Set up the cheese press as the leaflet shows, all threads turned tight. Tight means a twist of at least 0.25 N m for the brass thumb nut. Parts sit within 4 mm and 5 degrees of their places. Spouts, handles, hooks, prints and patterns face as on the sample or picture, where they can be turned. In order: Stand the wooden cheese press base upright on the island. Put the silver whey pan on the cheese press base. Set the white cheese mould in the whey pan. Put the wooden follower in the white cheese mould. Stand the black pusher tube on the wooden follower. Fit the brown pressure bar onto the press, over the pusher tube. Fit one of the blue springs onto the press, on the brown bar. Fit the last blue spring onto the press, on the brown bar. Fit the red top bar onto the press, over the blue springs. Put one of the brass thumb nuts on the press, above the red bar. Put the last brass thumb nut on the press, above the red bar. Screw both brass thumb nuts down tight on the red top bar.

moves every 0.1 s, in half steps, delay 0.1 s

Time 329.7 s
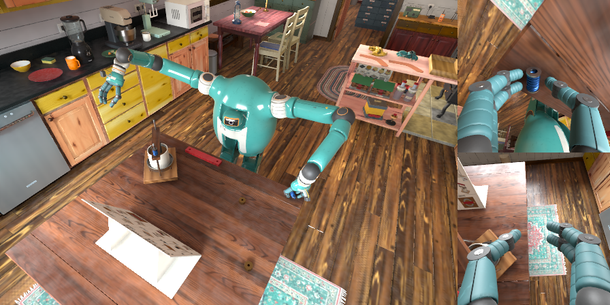C542 R361663509467576443413500550040t500471646i512528647m488528647e397653607 L589742441495597525402500481034t500526645i512475646m488474647e633654481

hold
Lt500497501i500503501m500504500
L502502500t500496501i500504501m500505500
L502500500t500496500m500505500
L500500500t500494500i500505500m500505500
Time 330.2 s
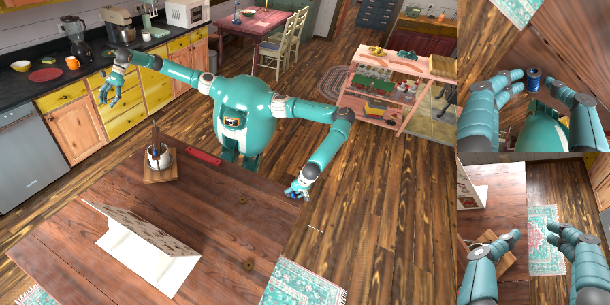C542 R361664509467576443413500550040t500471646i512528647m488528647e397653607 L590742441495597525402500481029t500523646i512476647m488478647e633654481

Lt500494500i500505500m500505500
Lt500495500i500505500m500505500
Lt500494500i500505500m500505500
Lt500499500i500505500m500501500
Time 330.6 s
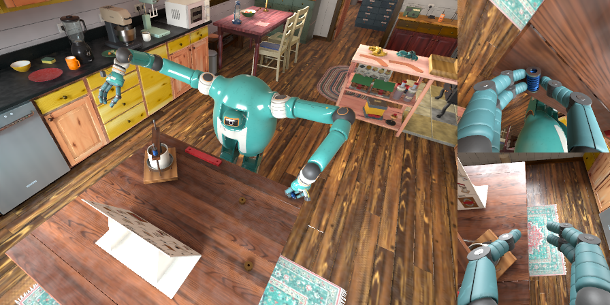C542 R361663509467576443413500550040t500471646i512528647m488528647e397653607 L589742441495597525402500481019t500518646i512480647m488483647e633654481

Lt500494497i500505498m500505498
Lt500481491i500514495m500515494
L500498500t500469483i500522490m500523489
L498484500t500467480i500525488m500526487
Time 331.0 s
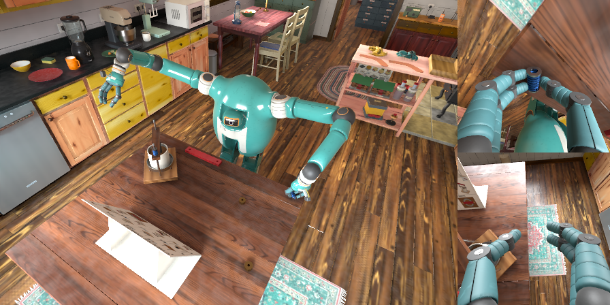C542 R361663509467576443413500550040t500471646i512528647m488528647e397653607 L589742441495597525402500481015t500516645i512483646m488485646e633654481

L493468503500504502500t500468481i500525488m500526488
L475452511501512506500t500469482i500526488
L455440518503520515500
L432444525505526522500
